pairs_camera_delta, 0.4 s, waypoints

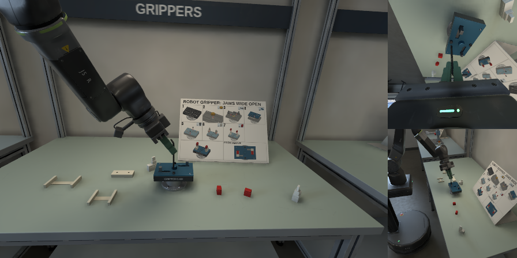R -70 66 561, 50 74 46, -37 -30 88, 5. Base. Camera 396, 4 -95 -32

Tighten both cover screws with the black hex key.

position x=+0 y=+1 z=-2 rotation rx=+0.6 ry=-7.0 rz=-1.9 grip=-5 | base forward=+0 left=+0 turn_left=+0.0
